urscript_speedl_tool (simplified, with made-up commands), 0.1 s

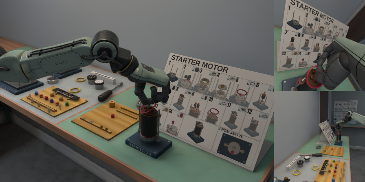R 56 424 807, 11 99 11, 98 -13 16, 0, tips 22 47 130, 26 63 132, 8 54 78, -14 51 69. Base. Camera 580, 0 42 91, 100 1 0

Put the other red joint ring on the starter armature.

speedl(in_tool([0.002, 0.001, 0.005, 0.31, 0.03, -0.02]), a=5)
rq_move(255)
set_thumb([0.000, 0.000, 0.000])
set_index([0.000, 0.000, 0.000])
set_middle([0.000, 0.000, 0.000])
set_ring([0.000, 0.000, 0.000])
set_base([0.000, 0.000, 0.00])
